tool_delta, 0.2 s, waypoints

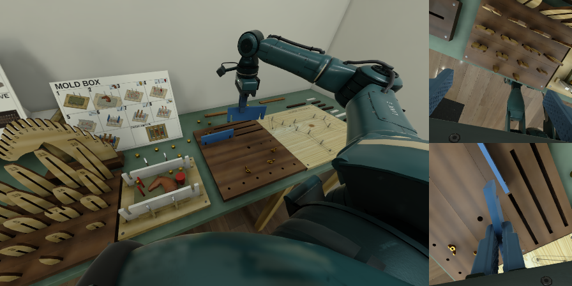R 105 281 497, 0 100 1, -9 -1 100, 7. L -490 141 96, 0 100 0, 85 0 52, 110. Base. Head -31 43. Camera 439, 0 68 73, 100 0 0

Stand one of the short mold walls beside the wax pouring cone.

R548460491500500533494 L500500500 B500500500 E501500
